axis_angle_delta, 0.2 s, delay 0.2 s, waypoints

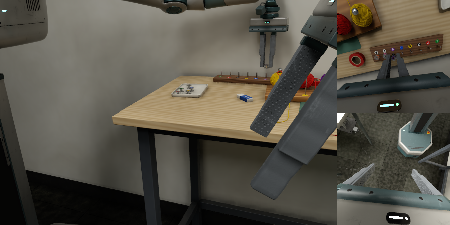R 639 -368 142, -47 2 -88, 8 100 -2, 128. L 758 486 73, -1 0 -100, -94 35 1, 20. Base. Camera 593 -671 289, -18 93 -33, 98 17 -6

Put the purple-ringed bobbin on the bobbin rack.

right position: -0.1 0.1 0.1; rotation: 0.93 0.34 -0.15 0.1
left position: 0.1 0.1 -0.3; rotation: 0.21 -0.14 0.97 1.9; gripper: 1.6
base: 0.0 -0.1 0.0
